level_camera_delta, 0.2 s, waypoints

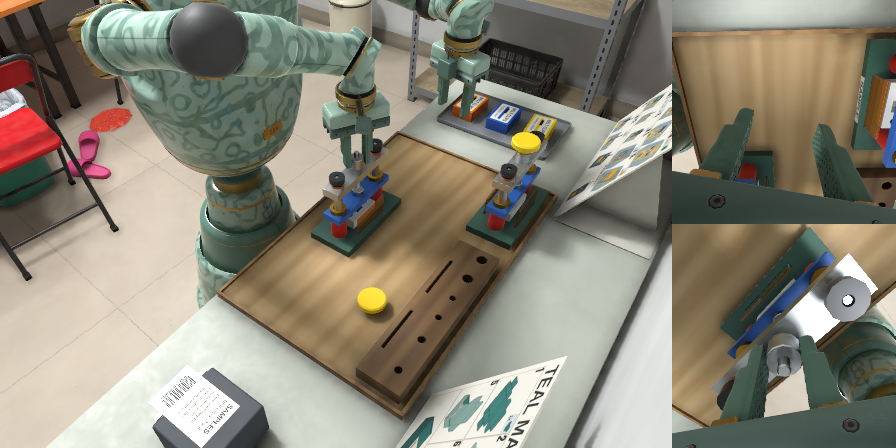R 16 647 816, 0 100 0, -94 0 -34, 27. L 219 632 965, 0 100 0, 62 0 -78, 50. Base. Camera 822, -3 71 70, 100 4 0

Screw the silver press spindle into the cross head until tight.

R499500500500556500473 L500500500 B500500500
